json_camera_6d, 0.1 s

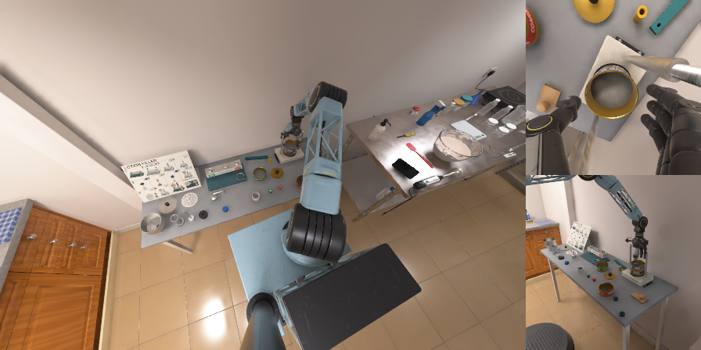R 225 -266 1371, 0 51 86, -70 -61 37, 115, tips 0 -69 178, 30 64 179, 0 70 179, -30 64 179. Camera 1201, 0 -52 -85
{"arm": {"position": [0.225, -0.266, 1.371], "rotation": [-0.714, 0.604, -0.356, -0.701, -0.613, 0.366], "gripper": 0.115, "thumb": [0.000, -0.069, 0.178], "index": [0.030, 0.064, 0.179], "middle": [0.000, 0.070, 0.179], "ring": [-0.030, 0.064, 0.179]}}

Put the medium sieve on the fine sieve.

{"arm": {"position": [0.208, -0.278, 1.355], "rotation": [-0.726, 0.590, -0.354, -0.688, -0.620, 0.378], "gripper": 0.126, "thumb": [0.000, -0.074, 0.176], "index": [0.030, 0.071, 0.178], "middle": [0.000, 0.075, 0.178], "ring": [-0.030, 0.070, 0.179]}}
